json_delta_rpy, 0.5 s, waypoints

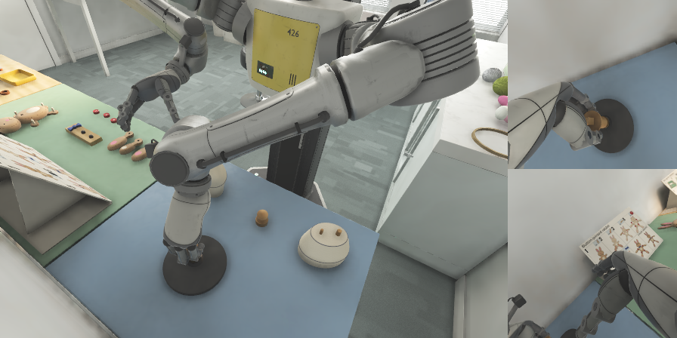R 541 -79 252, 60 67 -43, 72 -69 -7, 104, tips 9 -10 133, 25 112 135, 7 113 135, -11 113 131. L 641 155 112, -29 -15 -95, -85 -42 33, 27, tips 15 -28 134, 25 -71 136, 6 -71 135, -11 -66 131. Base. Camera 811 430 602, -59 -43 -68, -62 78 5

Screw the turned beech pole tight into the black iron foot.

{"right": {"position": {"x": 0.3, "y": 0.1, "z": -0.4}, "rotation": {"roll": 0.0, "pitch": -0.1, "yaw": 0.0}}, "left": {"position": {"x": 0.2, "y": 2.7, "z": -0.2}, "rotation": {"roll": -0.3, "pitch": -0.7, "yaw": -41.8}, "grip": 0.12, "thumb": {"thumb_x": 0.0, "thumb_y": -16.0, "thumb_z": -5.0}, "index": {"index_x": -1.7, "index_y": 10.7, "index_z": -3.0}, "middle": {"middle_x": 0.4, "middle_y": 4.0, "middle_z": -0.6}}, "base": {"forward": -0.1, "left": -0.1, "turn_left": 0.0}}
